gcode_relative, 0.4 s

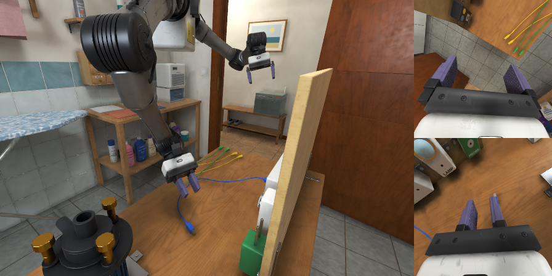R 160 -496 110, 54 -61 -59, -79 -61 -9, 28. L 422 -2 394, 19 -33 -92, -94 20 -27, 94. Base. Camera 232 -956 462, -6 93 -37, 100 7 3

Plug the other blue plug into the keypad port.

T1 G91 G1 X-10.1 Y-20.1 Z-38.9 A-2.8 B2.7 C-1.2 S27.7
